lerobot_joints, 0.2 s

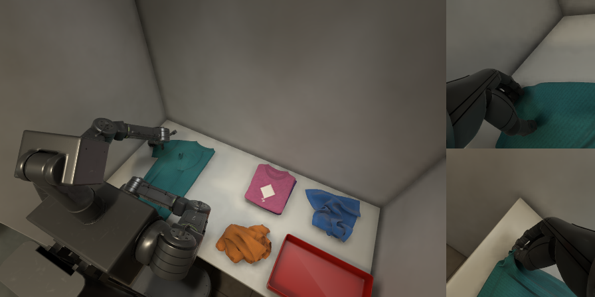R joints 38 -9 -92 86 33 -55 9, 241 255 30, 0 0 -100, 4 100 0, 0, tips 13 42 101, 19 48 106, 2 47 105, -10 41 103, -23 43 92. L joints 74 30 -118 61 57 -72 130, 581 337 14, 1 3 -100, -21 -98 -3, 45, tips 12 -10 104, 17 -68 105, 3 -69 105, -11 -69 102, -23 -71 92. Torso joints 794. Base. Camera -13 -396 1069, 55 29 -78, 46 -89 -1
{"right_j1.pos": 38.2, "right_j2.pos": -8.6, "right_j3.pos": -92.4, "right_j4.pos": 86.2, "right_j5.pos": 33.1, "right_j6.pos": -55.5, "right_j7.pos": 8.7, "right_grip.pos": 0, "right_thumb_x.pos": 12.8, "right_thumb_y.pos": 41.6, "right_thumb_z.pos": 100.8, "right_index_x.pos": 18.9, "right_index_y.pos": 47.9, "right_index_z.pos": 105.7, "right_middle_x.pos": 2.1, "right_middle_y.pos": 46.9, "right_middle_z.pos": 104.8, "right_ring_x.pos": -10.4, "right_ring_y.pos": 41.0, "right_ring_z.pos": 102.6, "right_little_x.pos": -22.7, "right_little_y.pos": 42.7, "right_little_z.pos": 92.1, "left_j1.pos": 74.2, "left_j2.pos": 29.9, "left_j3.pos": -118.0, "left_j4.pos": 61.2, "left_j5.pos": 57.0, "left_j6.pos": -72.3, "left_j7.pos": 129.7, "left_grip.pos": 56, "left_thumb_x.pos": 11.9, "left_thumb_y.pos": -10.3, "left_thumb_z.pos": 104.1, "left_index_x.pos": 17.4, "left_index_y.pos": -68.0, "left_index_z.pos": 105.1, "left_middle_x.pos": 3.0, "left_middle_y.pos": -68.6, "left_middle_z.pos": 105.0, "left_ring_x.pos": -10.7, "left_ring_y.pos": -68.7, "left_ring_z.pos": 102.4, "left_little_x.pos": -23.4, "left_little_y.pos": -71.0, "left_little_z.pos": 92.2, "t1.pos": 793.9, "forward.pos": 0.0, "left.pos": 0.0, "turn_left.pos": 0.0}

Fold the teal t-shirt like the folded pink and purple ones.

{"right_j1.pos": 38.2, "right_j2.pos": -8.7, "right_j3.pos": -92.3, "right_j4.pos": 86.0, "right_j5.pos": 33.3, "right_j6.pos": -55.5, "right_j7.pos": 8.6, "right_grip.pos": 0, "right_thumb_x.pos": 17.7, "right_thumb_y.pos": 65.6, "right_thumb_z.pos": 85.1, "right_index_x.pos": 16.2, "right_index_y.pos": 27.5, "right_index_z.pos": 95.8, "right_middle_x.pos": 3.7, "right_middle_y.pos": 37.0, "right_middle_z.pos": 99.7, "right_ring_x.pos": -10.4, "right_ring_y.pos": 41.1, "right_ring_z.pos": 102.4, "right_little_x.pos": -22.7, "right_little_y.pos": 42.7, "right_little_z.pos": 92.1, "left_j1.pos": 73.9, "left_j2.pos": 29.5, "left_j3.pos": -118.0, "left_j4.pos": 60.5, "left_j5.pos": 56.9, "left_j6.pos": -72.1, "left_j7.pos": 129.6, "left_grip.pos": 55, "left_thumb_x.pos": 12.9, "left_thumb_y.pos": -11.2, "left_thumb_z.pos": 104.0, "left_index_x.pos": 17.4, "left_index_y.pos": -67.0, "left_index_z.pos": 105.1, "left_middle_x.pos": 3.0, "left_middle_y.pos": -67.6, "left_middle_z.pos": 105.0, "left_ring_x.pos": -10.7, "left_ring_y.pos": -67.7, "left_ring_z.pos": 102.4, "left_little_x.pos": -23.4, "left_little_y.pos": -70.0, "left_little_z.pos": 92.2, "t1.pos": 793.6, "forward.pos": 0.0, "left.pos": 0.0, "turn_left.pos": 0.0}
